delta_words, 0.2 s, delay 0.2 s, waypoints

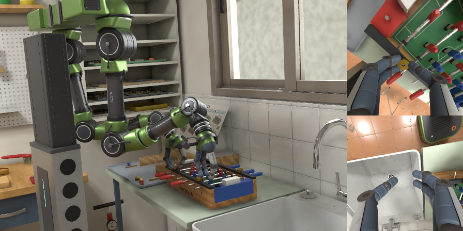R 91 392 1311, 0 100 0, -40 0 91, 31, tips 0 -24 145, 12 24 146, -12 24 146. L -21 474 1751, 3 100 -1, 93 -3 -37, 14, tips 0 15 144, 12 -17 146, -12 -16 146. Base. Camera 589, -1 13 99, 100 7 0

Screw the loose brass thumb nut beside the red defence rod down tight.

R left 1 away 1 tipaway 0 close 1t500500500i500500500m500499500 L left 1 up 1 cw 18 close 13t500479490i500517493m500517493 B500500500
